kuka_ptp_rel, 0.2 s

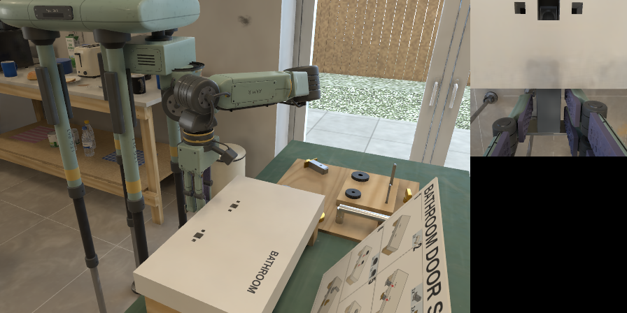R joints -4 101 76 123 73 95 -113, 421 -332 104, -1 0 -100, -15 -99 0, 31. Torso joints 591. Base. Camera 710 -949 529, -29 86 -42, 95 32 -1

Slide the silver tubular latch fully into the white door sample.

PTP_REL {A1 -0.04, A2 0.24, A3 -0.35, A4 -0.10, A5 -0.36, A6 0.18, A7 -0.01}
